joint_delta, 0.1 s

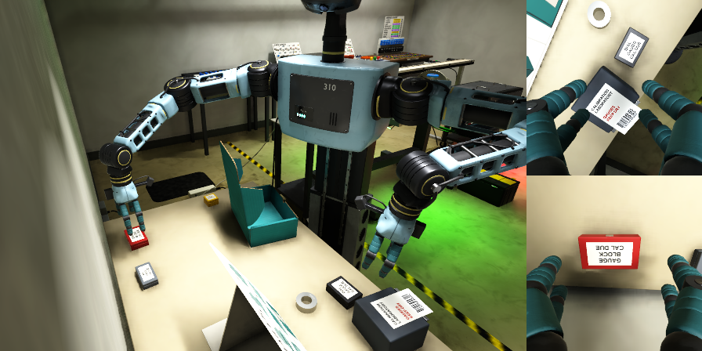R joints 75 59 -99 70 90 -67 -60, 511 -427 91, -1 0 -100, 31 95 0, 111, tips 19 -63 131, 19 64 131, -19 63 131, -19 -64 131. L joints 63 92 -76 132 91 -72 47, 337 295 201, 0 -20 -98, -99 -14 3, 57, tips 19 37 131, 19 -37 131, -19 -37 131, -19 37 131. Torso joints 842. Base. Camera 928 443 689, -70 -55 -46, -62 79 -1

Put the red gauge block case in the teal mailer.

R494499499497500508499499t500500500i500500500m500501500r500500501 L500502500502500501500501t500500500i500499500m500500500r500501500 B500500500
